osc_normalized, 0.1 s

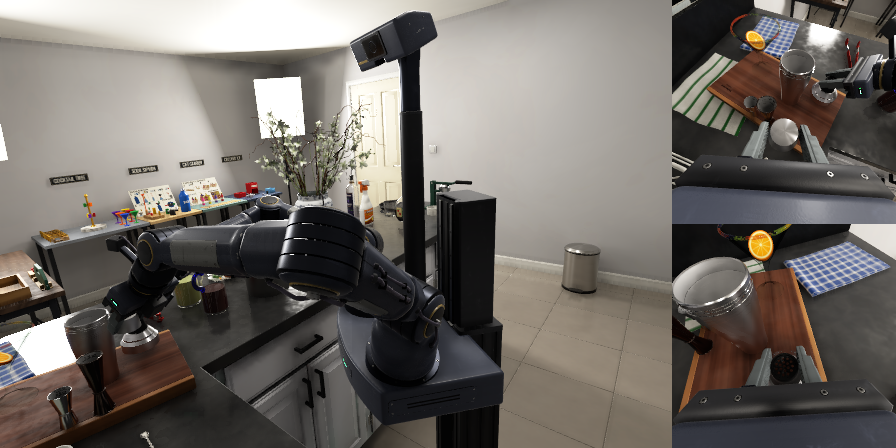R 710 -91 1034, 68 29 -67, 39 -92 0, 35. L 607 127 1145, 59 -39 -71, -55 -84 0, 43. Base. Camera 267 813 1466, -12 -96 -25, -99 14 -8

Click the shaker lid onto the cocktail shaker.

[-0.088, 0.010, 0.100, 0.000, 0.000, 0.000, 0.98, 0.000, 0.000, 0.000, 0.000, 0.000, 0.000, 0.39, 0.000, 0.000, 0.000]
